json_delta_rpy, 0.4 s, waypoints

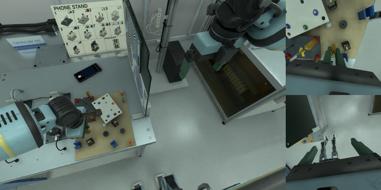R 394 -179 348, 0 0 -100, 0 -100 0, 110. L 414 250 61, 0 0 -100, -97 22 0, 14. Base. Camera 195 80 655, 46 -18 -87, -30 -95 4

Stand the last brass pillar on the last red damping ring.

{"right": {"position": {"x": -0.3, "y": 0.0, "z": 0.1}}, "left": {"position": {"x": 43.4, "y": 10.7, "z": 77.6}, "rotation": {"roll": 0.5, "pitch": -0.3, "yaw": 0.2}, "grip": 0.08}, "base": {"forward": -0.2, "left": -0.3, "turn_left": 0.0}}
